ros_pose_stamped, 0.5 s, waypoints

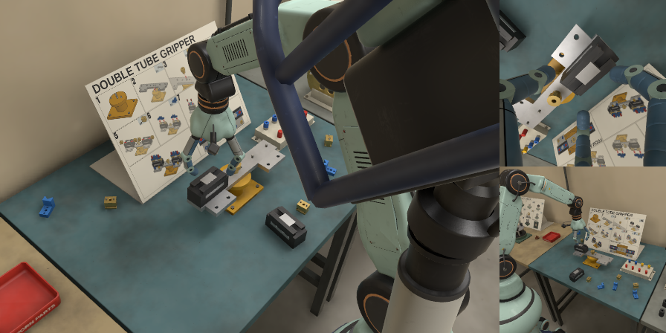R 449 -117 164, -2 0 -100, 98 19 -2, 69, tips 0 -43 147, 36 21 147, -36 22 147. Base. Camera -33 484 889, 39 -61 -69, -79 -60 8
pose: {position: {x: 0.4489, y: -0.1167, z: 0.1641}, orientation: {x: -0.636, y: -0.772, z: 0.006, w: 0.009}}
gripper: {position: 0.0687}
thumb: {thumb_x: 0.0000, thumb_y: -0.0428, thumb_z: 0.1470}
index: {index_x: 0.0365, index_y: 0.0211, index_z: 0.1465}
middle: {middle_x: -0.0360, middle_y: 0.0217, middle_z: 0.1465}
base: {forward: 0.0000, left: 0.0000, turn_left: 0.000}

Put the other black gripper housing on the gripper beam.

pose: {position: {x: 0.3499, y: -0.1513, z: 0.1466}, orientation: {x: -0.331, y: -0.944, z: 0.003, w: 0.008}}
gripper: {position: 0.0693}
thumb: {thumb_x: 0.0000, thumb_y: -0.0434, thumb_z: 0.1472}
index: {index_x: 0.0372, index_y: 0.0211, index_z: 0.1464}
middle: {middle_x: -0.0366, middle_y: 0.0219, middle_z: 0.1465}
base: {forward: -0.0001, left: -0.0001, turn_left: 0.000}
